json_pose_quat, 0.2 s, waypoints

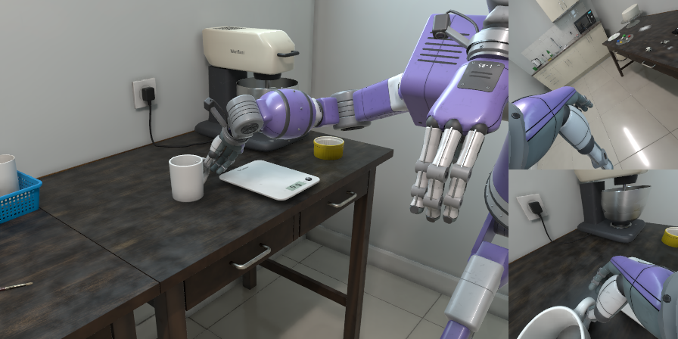R 219 -712 55, 36 -49 -80, -90 -40 -16, 32, tips 15 21 124, 21 68 125, 4 68 125, -13 69 122. L 483 -47 279, 0 0 -100, -100 0 0, 96, tips 15 12 123, 21 -106 124, 4 -106 125, -13 -107 122. Camera 971 103 489, -70 -61 -37, -66 75 -1
{"right": {"position": [0.219, -0.712, 0.055], "rotation": [0.104, 0.781, -0.537, 0.300], "gripper": 0.032, "thumb": [0.015, 0.021, 0.124], "index": [0.021, 0.068, 0.125], "middle": [0.004, 0.068, 0.125], "ring": [-0.013, 0.069, 0.122]}, "left": {"position": [0.483, -0.047, 0.279], "rotation": [0.000, -0.707, 0.707, 0.000], "gripper": 0.096, "thumb": [0.015, 0.012, 0.123], "index": [0.021, -0.106, 0.124], "middle": [0.004, -0.106, 0.125], "ring": [-0.013, -0.107, 0.122]}}

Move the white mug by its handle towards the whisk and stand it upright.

{"right": {"position": [0.221, -0.711, 0.056], "rotation": [0.103, 0.784, -0.534, 0.301], "gripper": 0.023, "thumb": [0.015, 0.027, 0.124], "index": [0.021, 0.064, 0.125], "middle": [0.004, 0.064, 0.125], "ring": [-0.013, 0.065, 0.122]}}
